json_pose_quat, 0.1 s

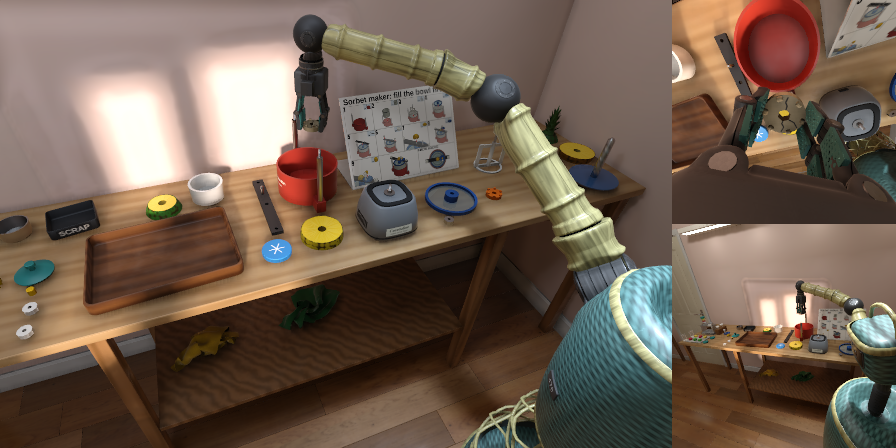R 855 -488 287, 1 1 -100, -100 2 -1, 48. Base. Camera 586 547 816, 14 -75 -65, -98 -20 2
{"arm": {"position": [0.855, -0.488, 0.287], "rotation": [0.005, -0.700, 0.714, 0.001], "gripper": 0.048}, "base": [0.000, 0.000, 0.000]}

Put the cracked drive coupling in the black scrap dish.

{"arm": {"position": [0.856, -0.487, 0.286], "gripper": 0.039}, "base": [0.056, 0.001, 0.031]}
